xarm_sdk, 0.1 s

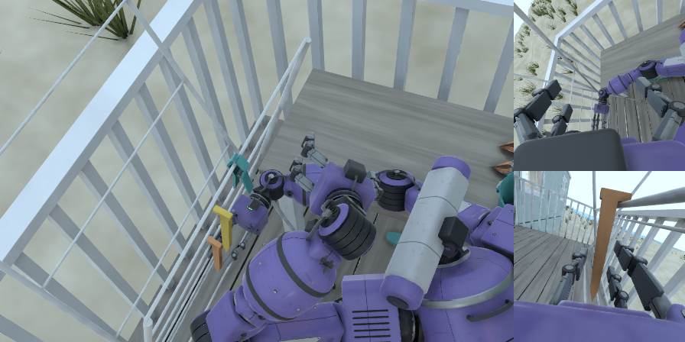R 509 454 734, -59 81 2, 80 58 12, 45. L 392 167 1151, 81 -28 -51, -52 -74 -42, 128. Camera -161 396 2054, 55 -7 -83, -33 -93 -14
right.set_servo_cartesian([509.4, 454.2, 733.7, 80.7, -82.9, -134.8])
right.set_gripper_position(302)
left.set_servo_cartesian([392.1, 166.7, 1151.1, -140.5, -48.7, -66.7])
left.set_gripper_position(850)

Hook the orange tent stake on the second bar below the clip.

right.set_servo_cartesian([511.9, 450.8, 733.7, 80.7, -82.9, -135.3])
